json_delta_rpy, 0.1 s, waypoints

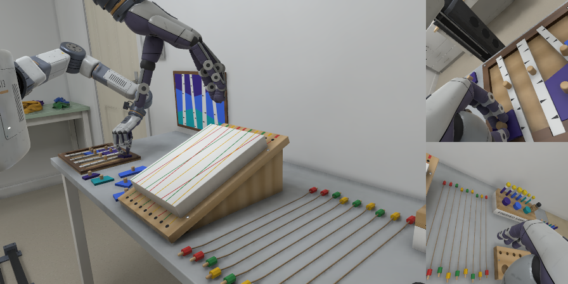R 489 -388 331, 0 0 -100, 100 0 0, 96, tips 15 -12 123, 21 106 124, 4 106 125, -13 107 122, -28 104 102. L 362 395 37, -1 -9 -100, 82 57 -6, 6, tips 15 -35 124, 23 -56 125, 6 -56 125, -10 -41 64, -21 -39 58. Base. Camera 423 -898 397, 21 94 -27, 97 -24 -5

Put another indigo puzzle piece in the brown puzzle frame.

{"right": {"position": {"x": 0.4, "y": 0.1, "z": 0.0}}, "left": {"position": {"x": -0.5, "y": -1.9, "z": -6.0}, "rotation": {"roll": 4.0, "pitch": -1.5, "yaw": -0.1}, "grip": 0.02, "thumb": {"thumb_x": 0.1, "thumb_y": -2.0, "thumb_z": -0.5}, "index": {"index_x": 0.5, "index_y": 1.4, "index_z": -0.5}, "middle": {"middle_x": 0.9, "middle_y": 0.5, "middle_z": 0.0}, "ring": {"ring_x": -0.1, "ring_y": 0.8, "ring_z": 0.5}, "little": {"little_x": 0.3, "little_y": 0.0, "little_z": -0.1}}, "base": {"forward": -0.1, "left": 0.1, "turn_left": 0.0}}
